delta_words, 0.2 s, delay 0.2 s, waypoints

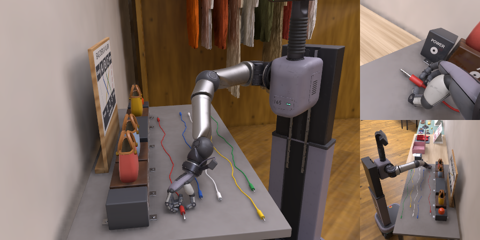R -14 563 740, 13 88 -47, -97 0 -26, 12, tips 14 22 90, 14 57 91, 5 36 63, -8 34 56. Base. Camera 562, -1 35 94, 100 4 0

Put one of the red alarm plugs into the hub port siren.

R down 1 tipaway 1 close 7t501504500i501493500m500500499r500500500 B500500500
